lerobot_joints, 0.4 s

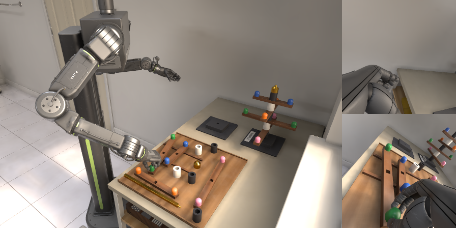R joints -52 37 18 106 86 -39 -62, 222 -361 45, -1 11 -99, 86 51 5, 16, tips 13 24 104, 21 52 106, 5 52 105, -9 36 47, -18 35 43. L joints -40 14 13 134 21 -36 76, 369 259 201, 61 -61 -51, -63 -76 15, 81, tips 13 10 103, 18 -89 104, 3 -90 105, -11 -90 102, -24 -88 86. Torso joints 878. Base. Camera 257 -1151 742, 5 87 -49, 100 -6 -1
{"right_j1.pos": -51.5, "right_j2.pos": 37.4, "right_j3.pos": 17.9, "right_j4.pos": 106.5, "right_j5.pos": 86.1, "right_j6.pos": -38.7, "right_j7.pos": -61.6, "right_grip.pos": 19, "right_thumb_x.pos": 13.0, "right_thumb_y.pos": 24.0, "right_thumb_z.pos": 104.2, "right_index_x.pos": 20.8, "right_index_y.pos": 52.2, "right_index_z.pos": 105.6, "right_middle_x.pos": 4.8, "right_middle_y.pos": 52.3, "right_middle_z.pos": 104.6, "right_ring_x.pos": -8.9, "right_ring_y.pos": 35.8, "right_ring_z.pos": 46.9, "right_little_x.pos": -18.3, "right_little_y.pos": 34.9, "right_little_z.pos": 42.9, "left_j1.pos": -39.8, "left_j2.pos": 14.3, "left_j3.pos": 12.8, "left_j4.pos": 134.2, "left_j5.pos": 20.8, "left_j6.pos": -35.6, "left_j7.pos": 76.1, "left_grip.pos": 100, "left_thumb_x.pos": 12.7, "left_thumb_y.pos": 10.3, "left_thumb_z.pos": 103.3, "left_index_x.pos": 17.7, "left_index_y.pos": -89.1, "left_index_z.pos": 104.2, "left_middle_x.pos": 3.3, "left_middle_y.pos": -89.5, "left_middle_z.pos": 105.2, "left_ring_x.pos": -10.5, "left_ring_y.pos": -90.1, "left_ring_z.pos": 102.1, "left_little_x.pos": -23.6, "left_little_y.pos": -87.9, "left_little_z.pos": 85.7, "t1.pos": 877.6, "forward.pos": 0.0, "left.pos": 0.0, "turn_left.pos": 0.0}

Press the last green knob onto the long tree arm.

{"right_j1.pos": -50.3, "right_j2.pos": 37.1, "right_j3.pos": 16.6, "right_j4.pos": 104.9, "right_j5.pos": 85.9, "right_j6.pos": -38.5, "right_j7.pos": -62.5, "right_grip.pos": 0, "right_thumb_x.pos": 21.1, "right_thumb_y.pos": 70.3, "right_thumb_z.pos": 72.2, "right_index_x.pos": 15.4, "right_index_y.pos": 24.2, "right_index_z.pos": 89.6, "right_middle_x.pos": 3.9, "right_middle_y.pos": 30.3, "right_middle_z.pos": 91.7, "right_ring_x.pos": -8.9, "right_ring_y.pos": 35.8, "right_ring_z.pos": 47.9, "right_little_x.pos": -17.9, "right_little_y.pos": 34.7, "right_little_z.pos": 43.1, "left_j1.pos": -39.8, "left_j2.pos": 14.3, "left_j3.pos": 12.7, "left_j4.pos": 134.3, "left_j5.pos": 20.7, "left_j6.pos": -35.8, "left_j7.pos": 76.1, "left_grip.pos": 100, "left_thumb_x.pos": 12.7, "left_thumb_y.pos": 10.3, "left_thumb_z.pos": 103.3, "left_index_x.pos": 17.7, "left_index_y.pos": -89.0, "left_index_z.pos": 104.3, "left_middle_x.pos": 3.3, "left_middle_y.pos": -89.5, "left_middle_z.pos": 105.2, "left_ring_x.pos": -10.5, "left_ring_y.pos": -90.1, "left_ring_z.pos": 102.1, "left_little_x.pos": -23.6, "left_little_y.pos": -87.9, "left_little_z.pos": 85.7, "t1.pos": 877.3, "forward.pos": 0.0, "left.pos": 0.0, "turn_left.pos": 0.0}
